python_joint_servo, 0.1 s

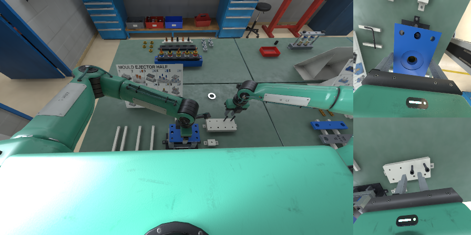R joints 80 63 -110 112 -106 65 -125, 482 -338 126, 0 1 -100, -1 -100 -1, 30. L joints 75 10 -103 117 70 -84 20, 350 -50 173, 0 1 -100, -100 1 0, 96. Torso joints 827. Base. Head -2 61. Camera 122 -5 749, 48 -1 -88, -3 -100 0
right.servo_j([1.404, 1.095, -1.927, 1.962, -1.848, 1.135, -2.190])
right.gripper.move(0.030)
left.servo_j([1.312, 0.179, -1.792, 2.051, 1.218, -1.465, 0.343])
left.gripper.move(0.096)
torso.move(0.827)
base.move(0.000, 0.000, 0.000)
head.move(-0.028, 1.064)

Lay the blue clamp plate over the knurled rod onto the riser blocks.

right.servo_j([1.403, 1.095, -1.927, 1.963, -1.850, 1.134, -2.189])
left.servo_j([1.317, 0.194, -1.788, 2.069, 1.222, -1.470, 0.347])
left.gripper.move(0.086)
